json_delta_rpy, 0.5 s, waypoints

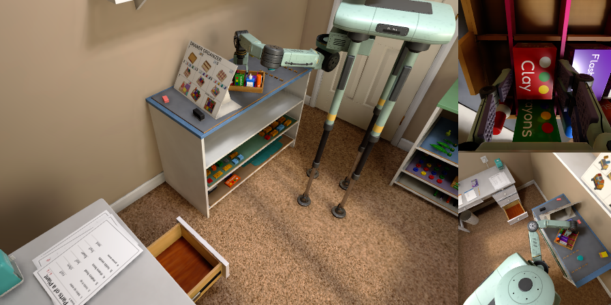R 697 32 811, 0 0 -100, -96 -28 0, 59. Base. Camera 76 1526 1695, 30 -66 -69, -90 -43 1

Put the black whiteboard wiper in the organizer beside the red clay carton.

{"arm": {"position": {"x": 13.3, "y": 82.1, "z": 176.3}, "rotation": {"roll": 0.1, "pitch": -0.1, "yaw": 32.9}, "grip": 0.83}, "base": {"forward": 0.1, "left": 0.0, "turn_left": 0.0}}
